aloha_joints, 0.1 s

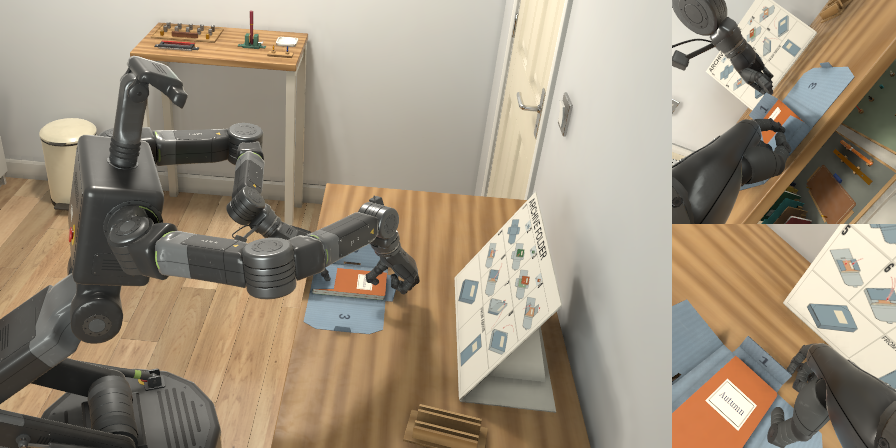R joints 121 49 -109 81 92 -66 49, 626 -290 38, -24 20 -95, 94 -20 -28, 34, tips 15 13 109, 15 80 111, 6 44 75, -10 40 66, -22 39 60. L joints 100 4 -93 110 35 -79 72, 467 -150 11, 29 -1 -96, -76 60 -24, 0, tips 33 -78 95, 29 -110 121, 5 -40 64, -10 -38 59, -22 -38 55. Torso joints 141. Base. Camera 10 -1590 1098, 29 80 -53, 95 -32 5
[1.750, 0.062, -1.620, 1.912, 0.610, -1.384, 1.248, 0.00, 0.033, -0.078, 0.095, 0.029, -0.110, 0.121, 0.005, -0.040, 0.064, -0.010, -0.038, 0.059, -0.022, -0.038, 0.055, 2.106, 0.847, -1.906, 1.413, 1.613, -1.151, 0.847, 0.35, 0.015, 0.013, 0.109, 0.015, 0.080, 0.111, 0.006, 0.044, 0.075, -0.010, 0.040, 0.066, -0.022, 0.039, 0.060, 0.141, 0.000, 0.000, 0.000]

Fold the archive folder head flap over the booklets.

[1.749, 0.053, -1.623, 1.891, 0.638, -1.385, 1.231, 0.00, 0.033, -0.078, 0.095, 0.030, -0.104, 0.123, 0.005, -0.040, 0.064, -0.010, -0.037, 0.060, -0.022, -0.037, 0.055, 2.074, 0.836, -1.919, 1.418, 1.570, -1.127, 0.852, 0.36, 0.015, 0.013, 0.110, 0.014, 0.080, 0.110, 0.006, 0.043, 0.074, -0.010, 0.040, 0.066, -0.021, 0.039, 0.060, 0.140, 0.000, 0.000, 0.000]
